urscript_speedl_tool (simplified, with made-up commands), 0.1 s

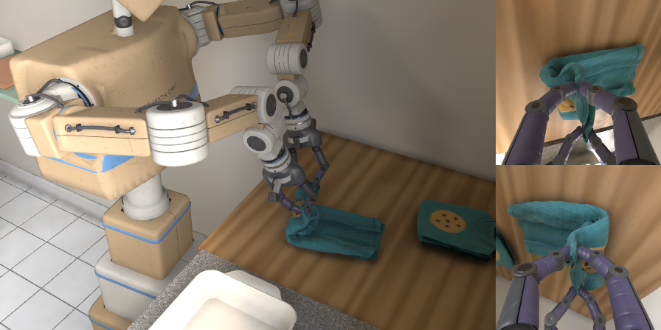R 118 730 850, 38 92 9, -88 33 35, 1, tips 0 -14 145, 0 3 146. L 154 729 947, 25 94 -23, 88 -32 -35, 0, tips 0 8 146, 0 -7 147. Base. Camera 1720, 0 58 81, 100 0 0

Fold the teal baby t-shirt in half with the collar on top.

right: speedl(in_tool([0.009, -0.073, 0.031, 0.15, 0.04, -0.06]), a=5)
right: rq_move(255)
right: set_thumb([0.000, 0.000, 0.000])
right: set_index([0.000, 0.000, 0.000])
left: speedl(in_tool([-0.003, 0.077, 0.028, -0.15, -0.01, 0.01]), a=5)
left: rq_move(255)
left: set_thumb([0.000, 0.000, 0.000])
left: set_index([0.000, 0.000, 0.000])
set_base([0.000, 0.000, 0.00])
